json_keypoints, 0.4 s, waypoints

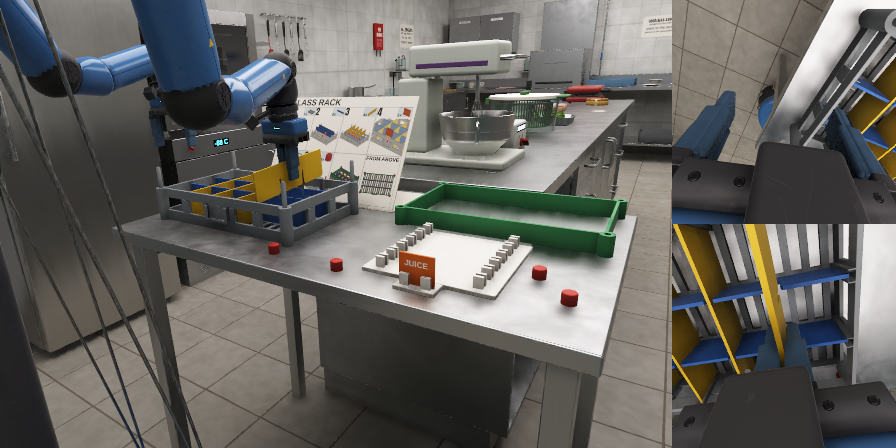R 494 -191 117, 7 -2 -100, -25 -97 0, 8. L 600 199 171, 0 0 -100, 0 -100 0, 94. Base. Camera -433 -648 327, 89 34 -31, 34 -94 -5
{"right": {"points": [486.0, -188.2, 236.8, 497.6, -177.2, 117.0, 490.6, -204.0, 117.1]}, "left": {"points": [599.7, 199.6, 291.5, 599.7, 142.4, 171.6, 599.6, 256.4, 171.4]}, "base": [0.0, 0.0, 0.000]}

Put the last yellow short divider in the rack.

{"right": {"points": [487.8, -189.4, 208.3, 496.0, -178.3, 88.3, 489.4, -203.3, 88.4]}, "left": {"points": [599.8, 199.3, 291.5, 599.8, 142.2, 171.6, 599.7, 256.2, 171.5]}, "base": [0.2, 0.1, 0.000]}
